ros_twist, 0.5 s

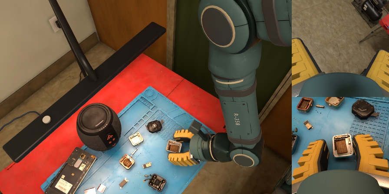R 60 -513 460, 33 -75 -57, -92 -40 -1, 42. L 459 55 669, 51 -64 -57, -70 -69 16, 87. Camera 276 -384 1116, -37 -40 -84, -66 75 -7

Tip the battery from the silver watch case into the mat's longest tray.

right_twist: {linear: {x: 0.000, y: 0.000, z: 0.000}, angular: {x: -0.01, y: 0.00, z: 0.00}}
right_gripper: {position: 0.028}
left_twist: {linear: {x: 0.000, y: 0.000, z: 0.000}, angular: {x: 0.00, y: 0.00, z: 0.00}}
left_gripper: {position: 0.087}
